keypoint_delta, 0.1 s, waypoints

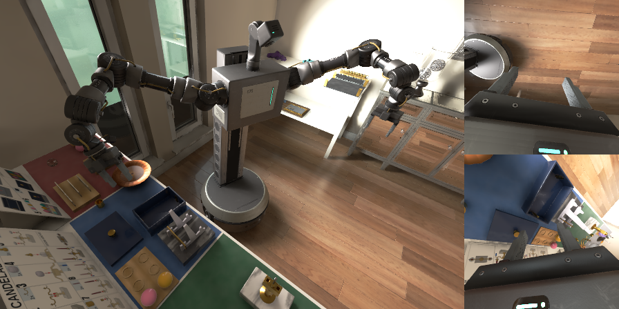R -381 622 520, 43 88 -20, 90 -41 16, 60. L 774 598 889, 0 100 0, 68 0 -73, 90. Camera 833, 3 67 74, 100 -5 0

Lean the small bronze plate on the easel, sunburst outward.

R391547595549485490527447451 L501500500500500501500500501
